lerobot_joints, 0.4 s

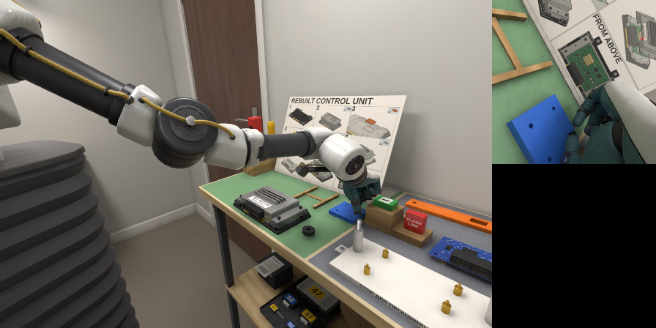R joints 35 37 39 47 -39 -44, 537 -614 15, 11 -23 -97, 99 5 10, 4, tips 17 33 106, 18 61 108, 6 43 74, -10 40 66, -21 39 60. Torso joints 442. Base. Camera -78 -693 356, 78 54 -32, 55 -83 -9
{"j1.pos": 35.1, "j2.pos": 37.1, "j3.pos": 39.2, "j4.pos": 47.2, "j5.pos": -39.2, "j6.pos": -44.2, "grip.pos": 4, "thumb_x.pos": 17.2, "thumb_y.pos": 32.9, "thumb_z.pos": 106.5, "index_x.pos": 17.9, "index_y.pos": 61.1, "index_z.pos": 107.9, "middle_x.pos": 5.9, "middle_y.pos": 43.0, "middle_z.pos": 73.8, "ring_x.pos": -9.6, "ring_y.pos": 39.9, "ring_z.pos": 65.9, "little_x.pos": -21.3, "little_y.pos": 39.3, "little_z.pos": 59.6, "t1.pos": 441.8, "forward.pos": 0.0, "left.pos": 0.0, "turn_left.pos": 0.0}

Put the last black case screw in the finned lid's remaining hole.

{"j1.pos": 35.1, "j2.pos": 37.2, "j3.pos": 39.2, "j4.pos": 47.2, "j5.pos": -39.3, "j6.pos": -44.2, "grip.pos": 0, "thumb_x.pos": 17.2, "thumb_y.pos": 35.8, "thumb_z.pos": 106.0, "index_x.pos": 18.6, "index_y.pos": 54.2, "index_z.pos": 108.1, "middle_x.pos": 6.2, "middle_y.pos": 43.3, "middle_z.pos": 73.5, "ring_x.pos": -9.7, "ring_y.pos": 39.8, "ring_z.pos": 65.9, "little_x.pos": -21.3, "little_y.pos": 39.1, "little_z.pos": 59.3, "t1.pos": 441.8, "forward.pos": 0.0, "left.pos": 0.0, "turn_left.pos": 0.0}
